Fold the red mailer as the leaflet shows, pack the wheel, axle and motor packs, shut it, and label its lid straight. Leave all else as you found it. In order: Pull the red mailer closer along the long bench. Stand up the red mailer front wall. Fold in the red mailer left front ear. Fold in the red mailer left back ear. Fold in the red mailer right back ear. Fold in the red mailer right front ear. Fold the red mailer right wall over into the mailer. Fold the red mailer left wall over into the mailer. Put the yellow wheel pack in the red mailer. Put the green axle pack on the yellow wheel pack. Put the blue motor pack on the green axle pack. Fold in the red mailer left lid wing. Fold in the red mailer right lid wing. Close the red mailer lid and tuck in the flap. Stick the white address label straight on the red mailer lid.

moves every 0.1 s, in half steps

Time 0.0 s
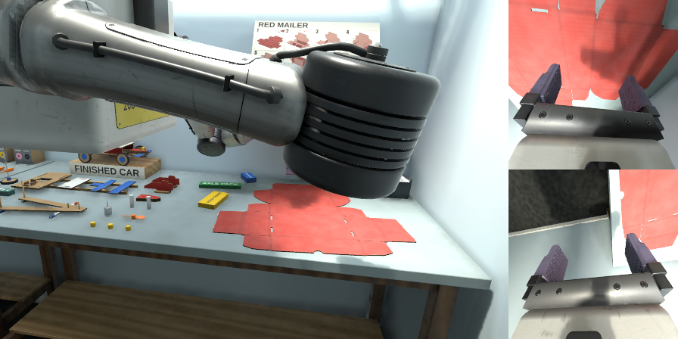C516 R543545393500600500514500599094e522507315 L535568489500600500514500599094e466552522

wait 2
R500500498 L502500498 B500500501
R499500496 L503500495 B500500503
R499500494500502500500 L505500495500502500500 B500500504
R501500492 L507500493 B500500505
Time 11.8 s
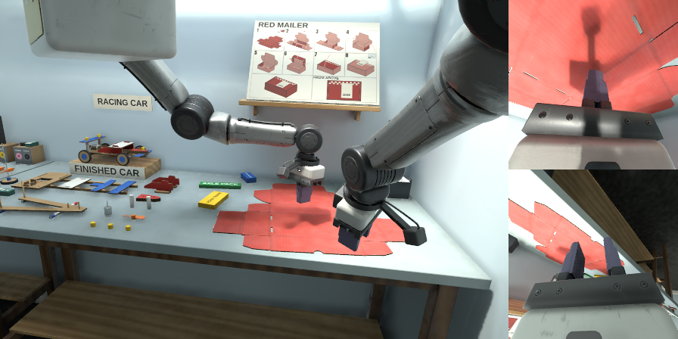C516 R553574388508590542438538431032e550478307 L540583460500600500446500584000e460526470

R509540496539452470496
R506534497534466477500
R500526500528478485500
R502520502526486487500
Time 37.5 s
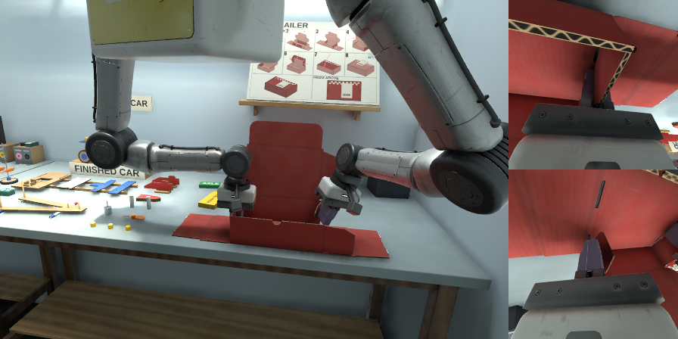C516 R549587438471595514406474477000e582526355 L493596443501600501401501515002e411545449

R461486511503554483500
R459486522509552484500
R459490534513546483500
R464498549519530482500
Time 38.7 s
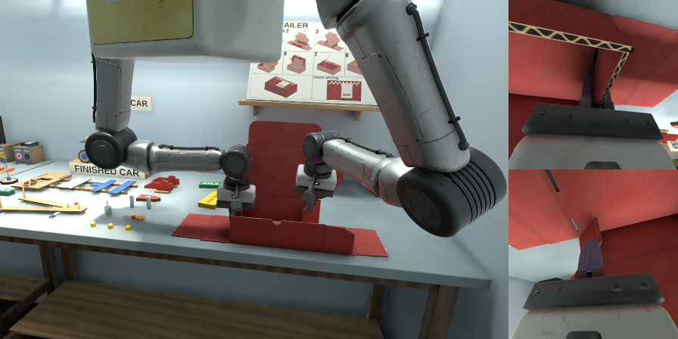C516 R542579441495596528401491514000e570534352 L493596443501600501401500514002e411545449

R539462414476496511500
R534474410479496510500
R533484404483498507500
R531494401485500505500
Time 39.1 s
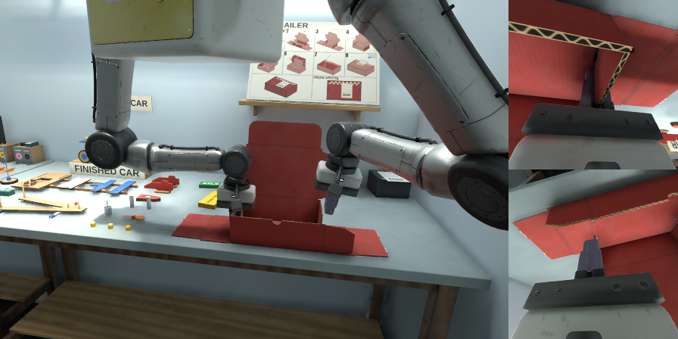C516 R550574422489598515402487514000e579524340 L493596443501600501401500514002e411545449

R529500403489498504500
R522508423492498503500
R515518446494500501500
R510540464496500501500
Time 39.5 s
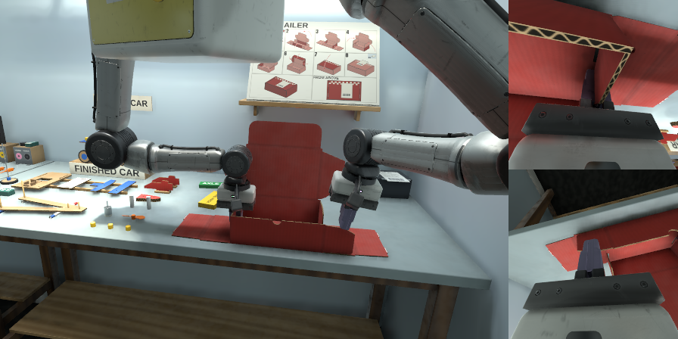C516 R554577408487599509402486514000e583515327 L493596443501600501401500514002e411545449

R509560470
R507554482
R504538497
R504522511498500500500
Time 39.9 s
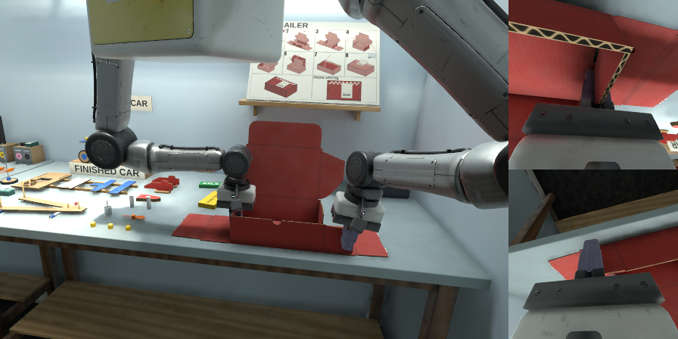C516 R556587405487599508402486514000e581516325 L493596443501600501401500514002e411545449

R502512524
R499502547496500501500
R494500566494500501500
R478498581492498501500
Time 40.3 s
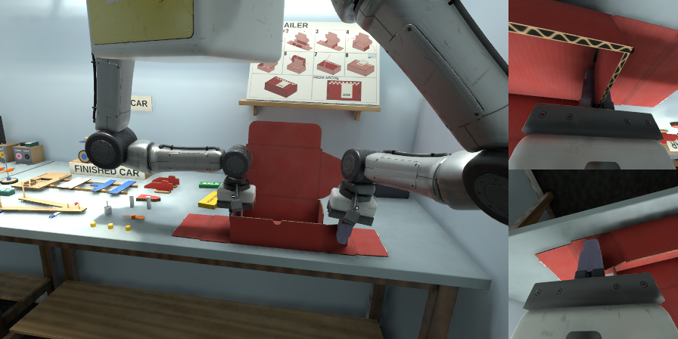C516 R555588416486599505402486514000e580522334 L493596443501600501401500513002e411545449

R460498581492498501500
R450498570492498501500
R448500548492498499500
R447500522492500499500
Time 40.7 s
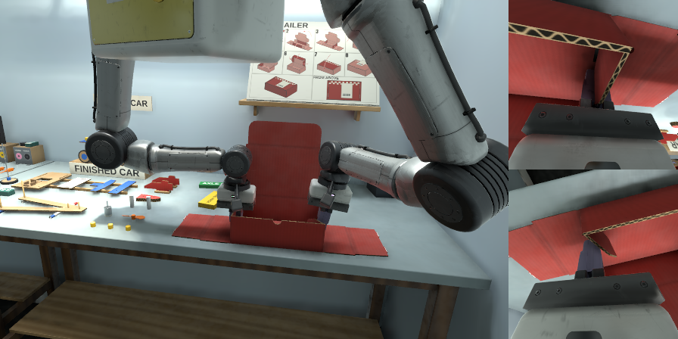C516 R545587429486599499402486513000e574531350 L493596443500600501401500514002e411545449

R451502499494500501500
R452502470494500501500
R452502452492500501500
R468502461
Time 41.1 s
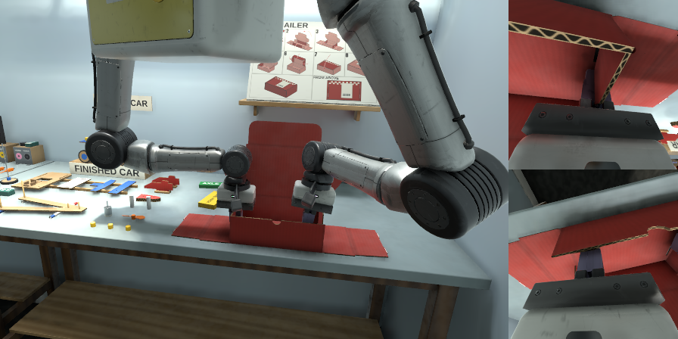C516 R535587423485599494402486514000e570533350 L493596443500600501401500515003e411545449

R492496487
R519466517
R547434534
R571432534506500501500e550468515
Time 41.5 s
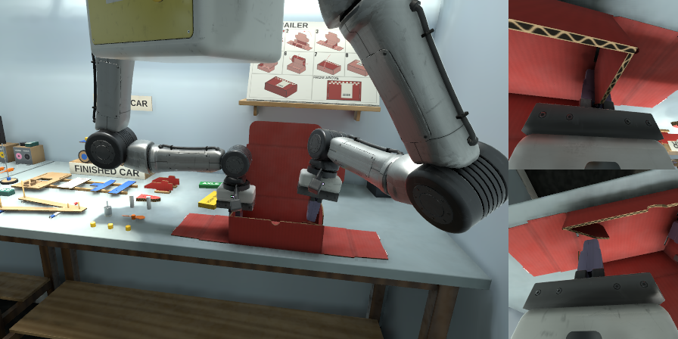C516 R541578427485599494402486514000e573532352 L493596443500600501401500515002e411545449

R585450519511500504500
R600470504511502506500
R612484500510502510500
R619498496508502513500 L498508498497500496500
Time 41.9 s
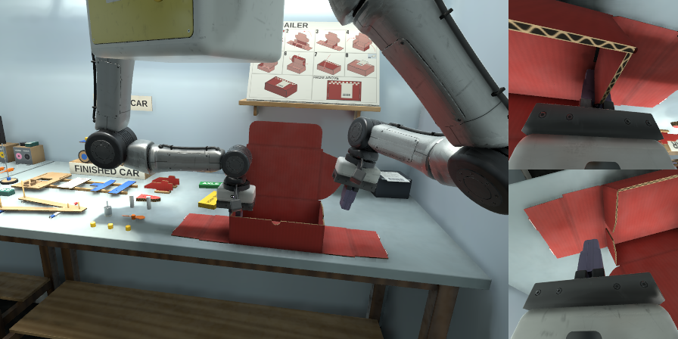C516 R563573429479598502403479514000e584523348 L493596443501600501401501514002e411544449

R623510496505500515500 L498508498497500492500
R615518495503500518500 L498508498496498491500
R605520497503500516500 L498508498496498491500
R579532496503500514500 L497508496496498491500e483494507
